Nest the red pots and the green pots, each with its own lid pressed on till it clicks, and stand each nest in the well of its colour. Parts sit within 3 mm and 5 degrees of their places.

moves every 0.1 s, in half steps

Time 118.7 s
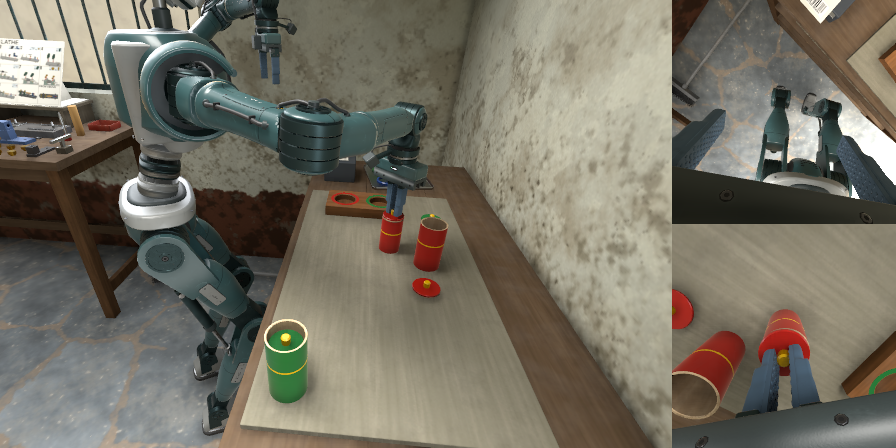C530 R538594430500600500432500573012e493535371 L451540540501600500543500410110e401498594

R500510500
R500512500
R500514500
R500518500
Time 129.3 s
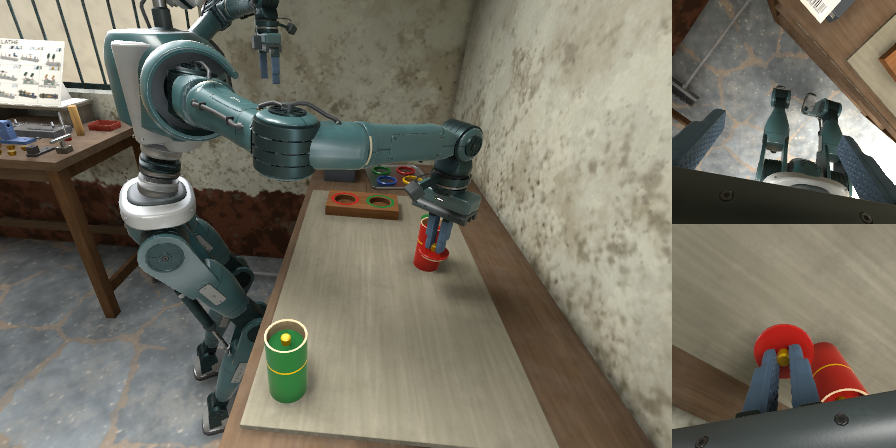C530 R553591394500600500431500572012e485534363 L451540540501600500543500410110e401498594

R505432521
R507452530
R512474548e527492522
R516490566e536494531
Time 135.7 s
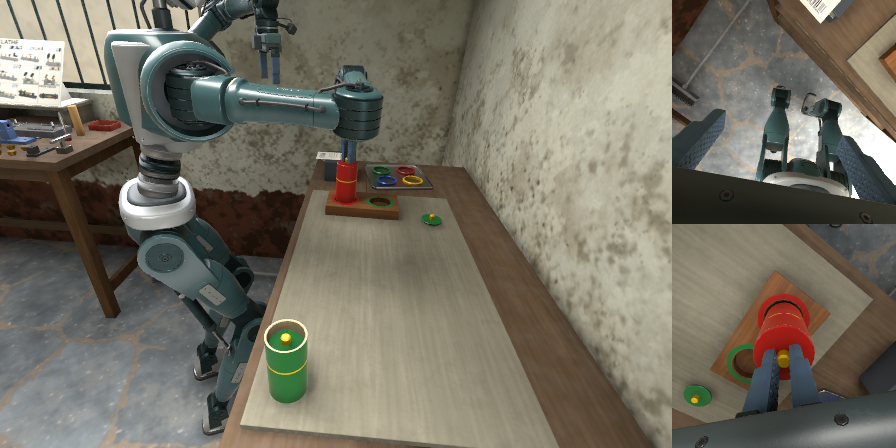C530 R512584483501600501431500572012e511533408 L451540540501600500543500410110e401498594

R500514500
R500512500
R500510500
R500510500
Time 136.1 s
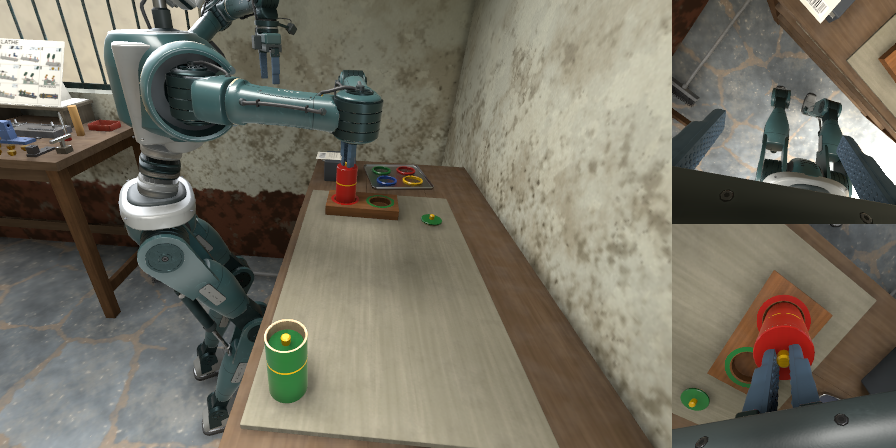C530 R512586483501600501431500572012e511534408 L451540540501600500543500410110e401498594

R500508500
hold
R500502500
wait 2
R502500501
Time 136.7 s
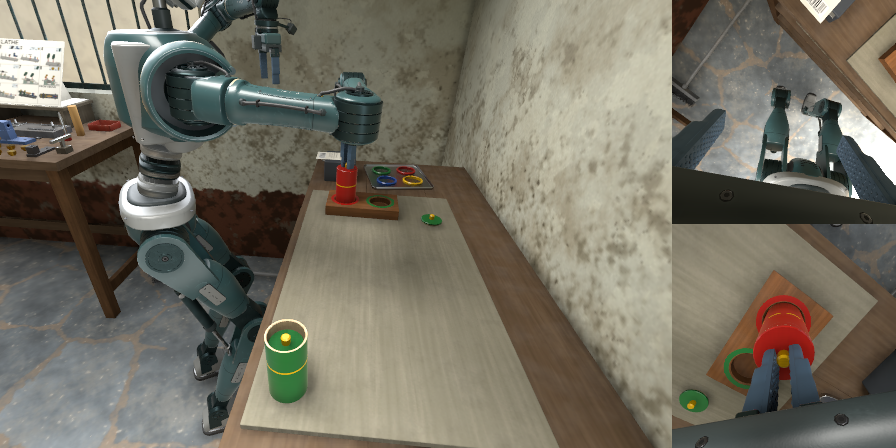C530 R512587483501600501431500572012e511535408 L451540540501600500543500410110e401498594

R502498501
R502500501
R502500501501500498514
hold
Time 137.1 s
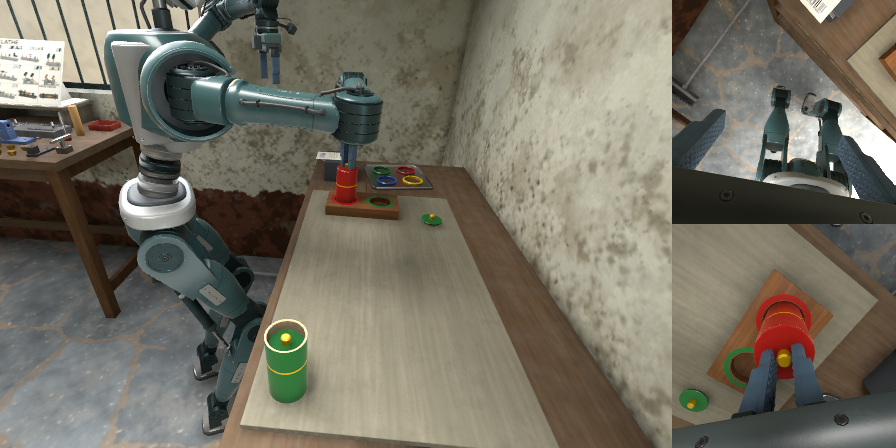C530 R512587483501600501431500572021e511535408 L451540540501600500543500410110e401498594

R500502500
hold
R500500500
R500488500
R500474500
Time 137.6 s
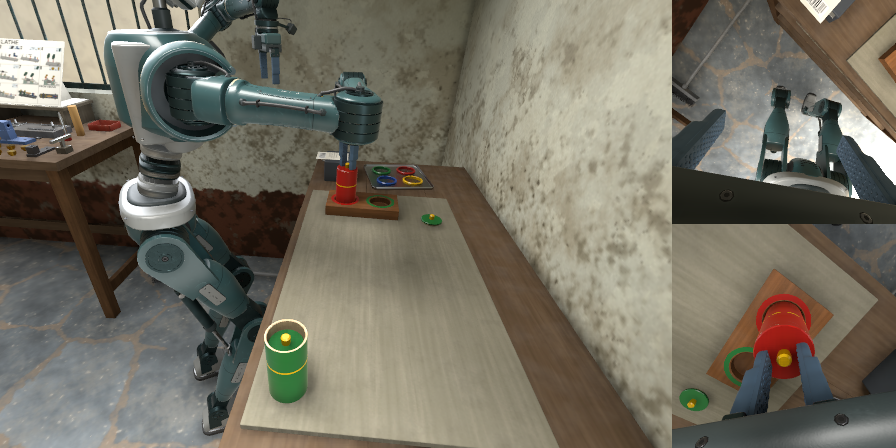C530 R512586483501600501431500572026e511535408 L451540540501600500543500410110e401498594

R503454499
R511446496
R531454491
R553474484499500502506
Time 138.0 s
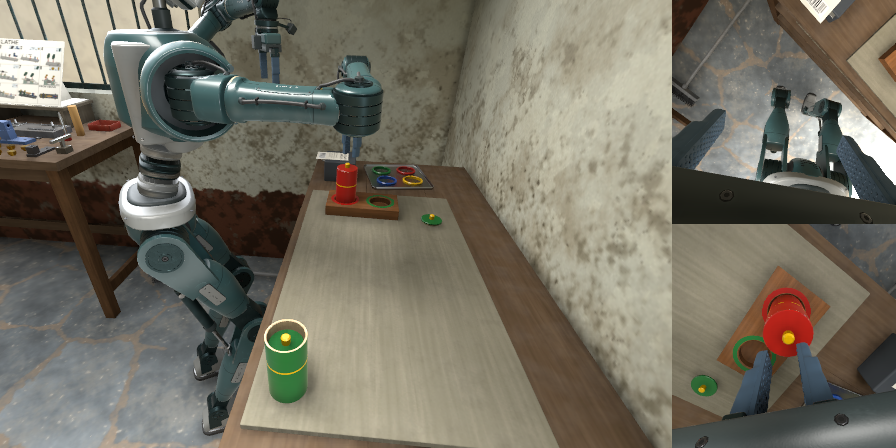C530 R515577482501600501431500572026e511531407 L451540540501600500543499410110e401498594

R579490476
R595500471
R599512466
R596524467
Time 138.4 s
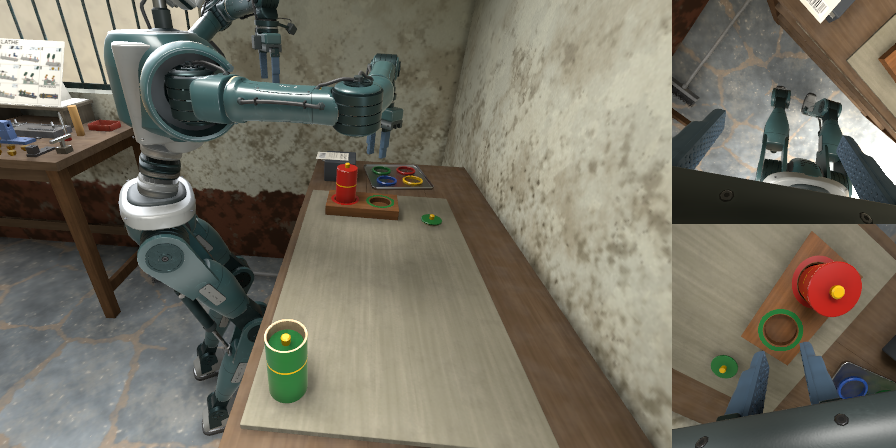C530 R533576477500600501431500572032e511531406 L451540540501600500543500410110e401498594

R590544471
R585562473
R582574474498500499500
R579578475
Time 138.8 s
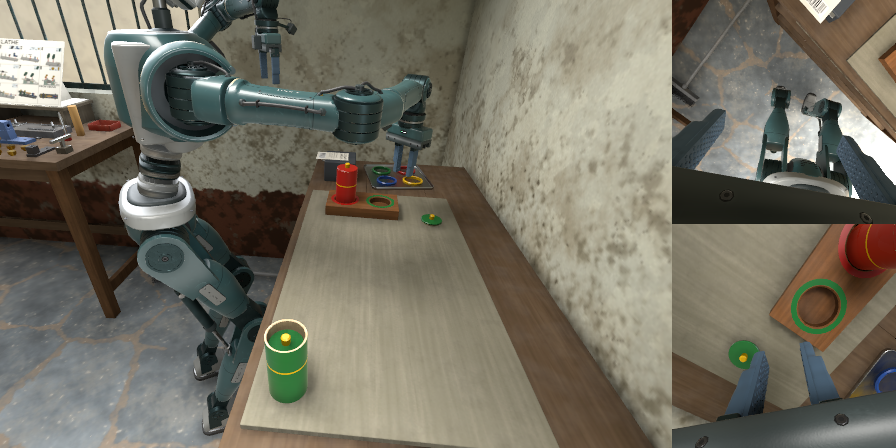C530 R552587472500600501431499572032e511535409 L451540540501600500543500410110e401498594

R577580475
R574578476
R566570479
R555562483
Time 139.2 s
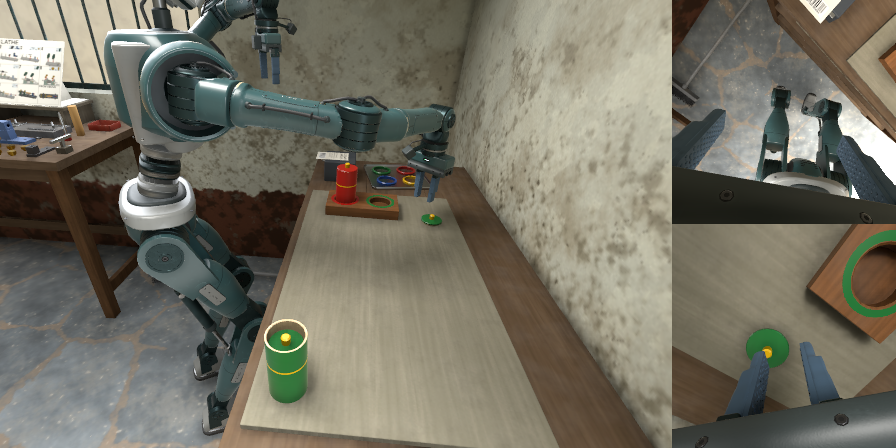C530 R567603467500600500431500572032e512541417 L451540540501600500543500410110e401498594

R538544490
R525530494
R512516499
hold
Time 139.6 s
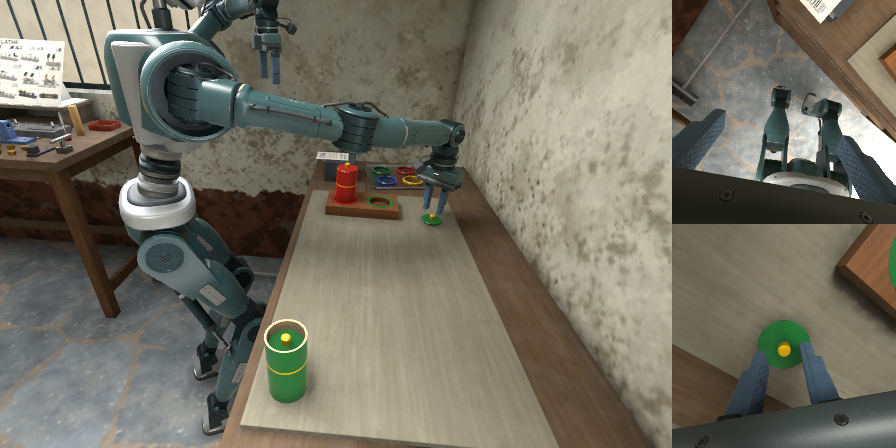C530 R573610465500600501431500572032e511545424 L451540540501600500543500410110e401498594

hold
hold
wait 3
R502498501
hold
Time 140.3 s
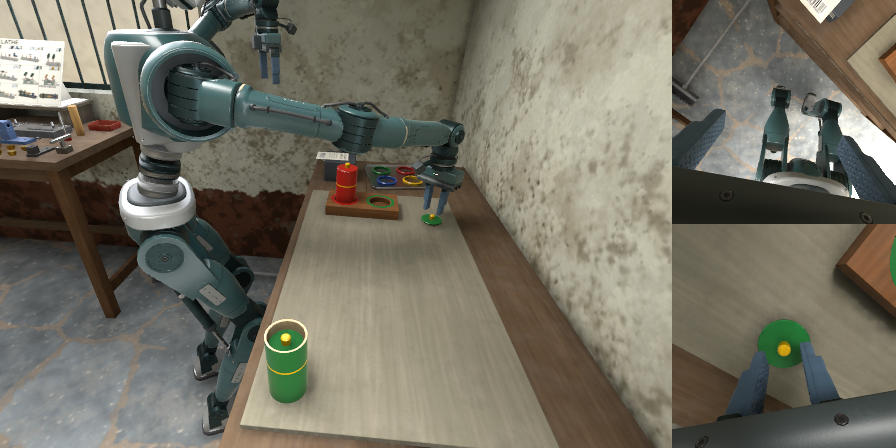C530 R574610466501600501431500572032e511545424 L451540540501600500543500410110e401498594

hold
hold
R500508500499500502500
R500518500
R500524500
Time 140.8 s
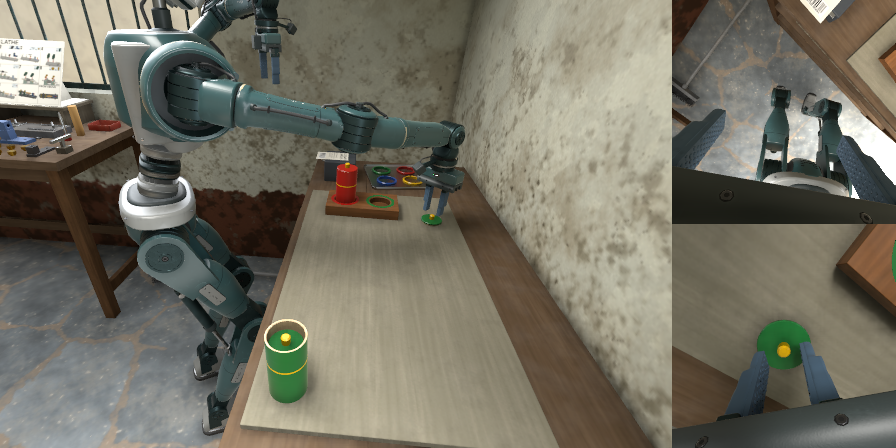C530 R574611466500600500431500572032e511545426 L451540540501600500543500410110e401498594

R502524501
R500520500
R500514500
hold
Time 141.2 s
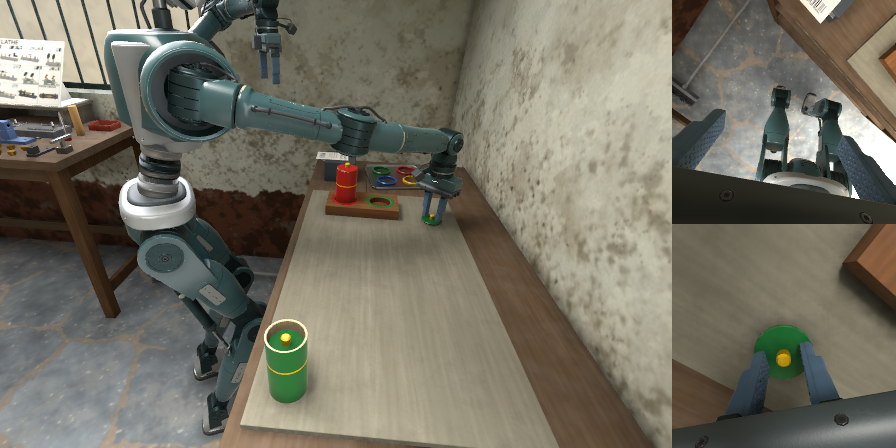C530 R574615466500600500431500572032e511547427 L451540540501600500543500410110e401498594

R500502500
hold
R500500500500500500468
hold
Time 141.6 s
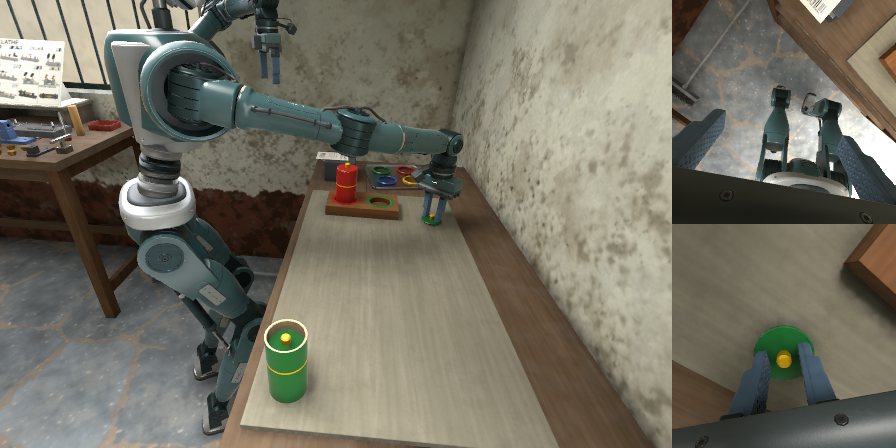C530 R574616466500600500431500572029e511547427 L451540540501600500543500410110e401498594

hold
hold
hold
hold
R501494498
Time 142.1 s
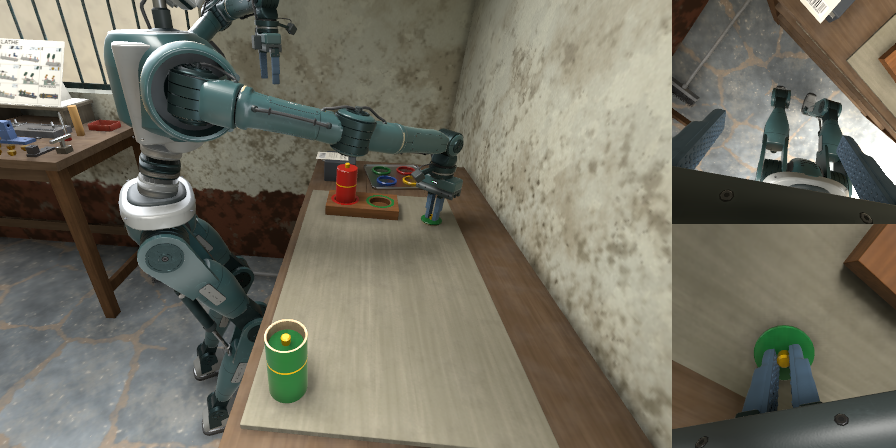C530 R574616466500600500431500572012e511547428 L451540540501600500543500410110e401498594

R499482497
R491468487
R479462470
R467462446
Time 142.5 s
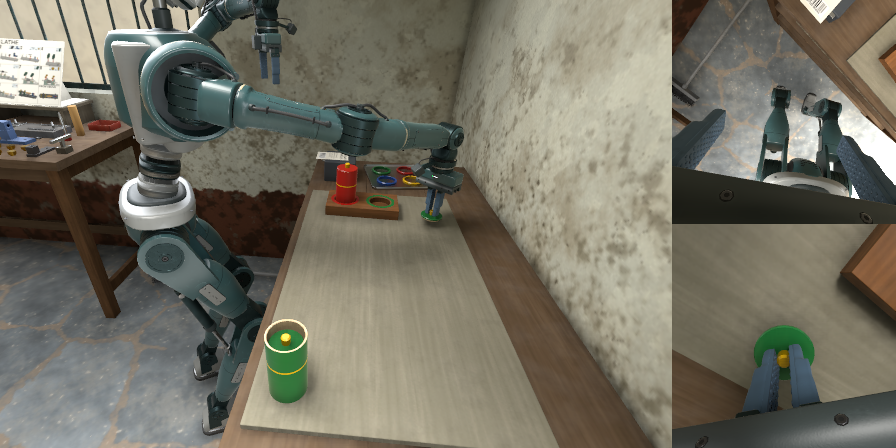C530 R572610463500600500431500572012e511545420 L451540540501600500543499410110e401498594

R453466428
R442468414e474474376
R438470409
R436472408
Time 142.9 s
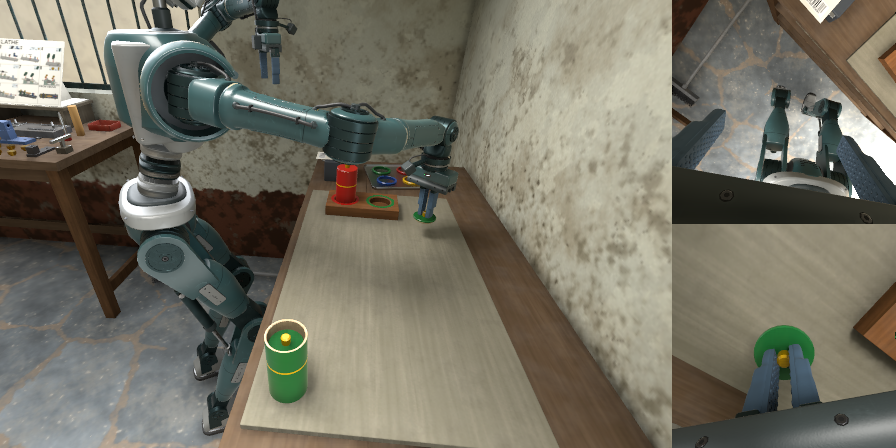C530 R561603446500600500431500572012e507540395 L451540540501600500543499410110e401498594

R438472409
R439472407
R439472407
R437474406
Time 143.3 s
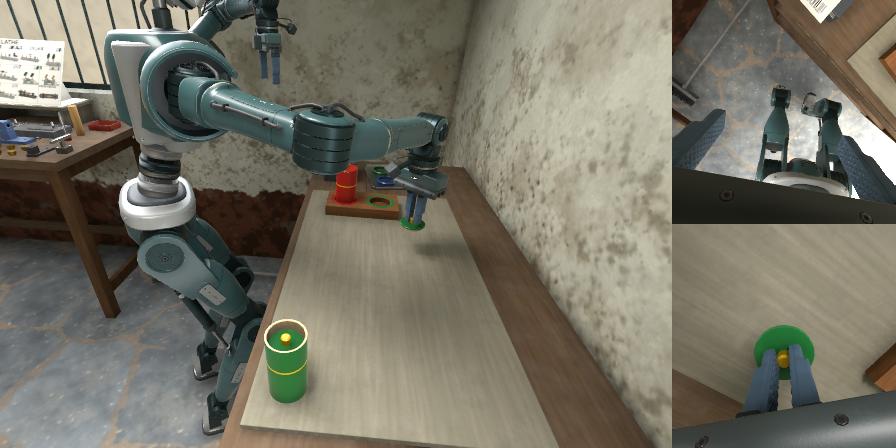C530 R548598427500600500431500572012e495536374 L451540540500600500543499410110e401498594

R436474408
R438474409
R439474407
R437474406
